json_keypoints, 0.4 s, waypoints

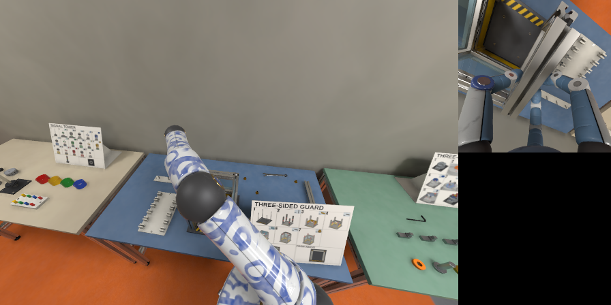R 423 419 275, -7 -5 -100, -2 100 -5, 27, tips 0 -29 146, 14 11 144, -14 11 144. Base. Camera 22 165 854, 73 12 -67, 16 -99 0
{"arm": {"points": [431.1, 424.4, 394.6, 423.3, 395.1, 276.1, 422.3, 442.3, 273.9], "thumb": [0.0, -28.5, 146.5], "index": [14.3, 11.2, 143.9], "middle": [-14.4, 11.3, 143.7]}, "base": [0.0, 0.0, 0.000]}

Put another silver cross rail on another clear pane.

{"arm": {"points": [431.8, 425.4, 383.2, 423.1, 402.9, 264.5, 422.5, 435.5, 262.8], "thumb": [0.0, -16.4, 142.3], "index": [12.3, 3.2, 141.9], "middle": [-12.4, 3.3, 141.7]}, "base": [0.0, -0.1, 0.000]}
